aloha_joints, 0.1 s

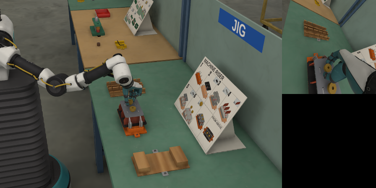R joints 60 31 61 53 -100 -55, 603 -408 101, -1 0 -100, 65 76 0, 31, tips 15 24 124, 24 70 125, 6 70 125, -10 40 66, -22 39 59. Torso joints 305. Base. Camera 266 -1795 960, 24 83 -50, 96 -27 1
[1.041, 0.535, 1.057, 0.925, -1.751, -0.952, 0.32, 0.015, 0.024, 0.124, 0.024, 0.070, 0.125, 0.006, 0.070, 0.125, -0.010, 0.040, 0.066, -0.022, 0.039, 0.059, 0.305, 0.000, 0.000, 0.000]

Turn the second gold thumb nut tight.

[1.160, 0.514, 0.854, 0.913, -1.813, -1.190, 0.32, 0.015, 0.024, 0.124, 0.024, 0.069, 0.125, 0.006, 0.070, 0.125, -0.010, 0.040, 0.065, -0.022, 0.039, 0.059, 0.305, 0.000, 0.000, 0.000]
